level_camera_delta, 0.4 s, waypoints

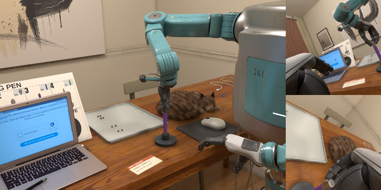R 71 383 1009, 0 100 0, 12 0 99, 17, tips 15 29 124, 24 61 126, 7 61 126. L 202 422 693, -39 74 54, 78 58 -23, 96, tips 15 12 123, 21 -106 124, 4 -106 125. Base. Camera 535, -1 31 95, 100 4 0

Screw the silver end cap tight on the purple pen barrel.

R500500500500498500483t500501500i500490499m500491499 L500500500 B500500500
